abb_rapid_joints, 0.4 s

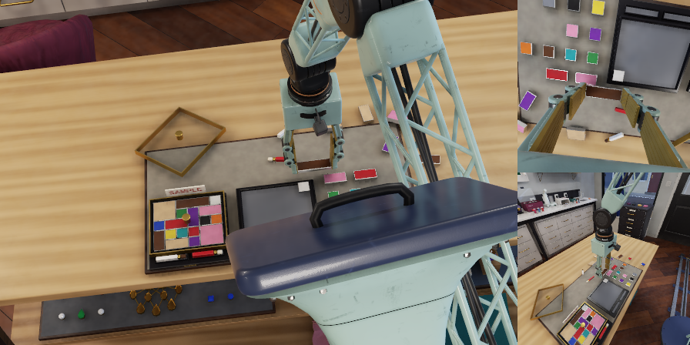R joints -15 46 104 -1 30 16, 782 199 876, 1 -1 -100, 0 100 -1, 76. Torso joints 155. Base. Camera -291 300 2301, 60 1 -80, -9 -99 -8
MoveAbsJ [-15.0,46.4,103.6,-0.9,29.6,15.5], vmax, fine, tool0;
g_MoveTo 76.5;
Set_torso [155.1];
Set_base [0.0,0.0,0.0];

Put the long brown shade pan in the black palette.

MoveAbsJ [-21.0,46.1,104.8,-0.3,29.2,21.5], vmax, fine, tool0;
g_MoveTo 73.0;
Set_base [0.0,-0.2,0.0];
